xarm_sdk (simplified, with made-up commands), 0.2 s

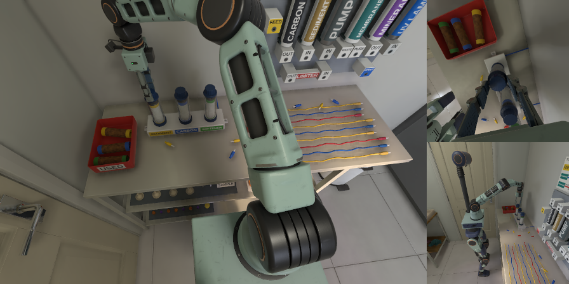R 582 289 225, 0 0 -100, 100 -6 0, 50. Base. Head -8 57. Camera -11 126 742, 54 -7 -84, -13 -99 0
arm.set_servo_cartesian([582.5, 289.3, 224.7, -179.9, 0.0, 86.4])
arm.set_gripper_position(306)
base.move(0.0, 0.0, 0.0)
head.move(-7.5, 57.0)

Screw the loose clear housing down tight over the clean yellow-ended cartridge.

arm.set_servo_cartesian([582.7, 289.3, 224.4, -179.8, 0.0, 113.9])
base.move(0.1, 0.2, 0.0)
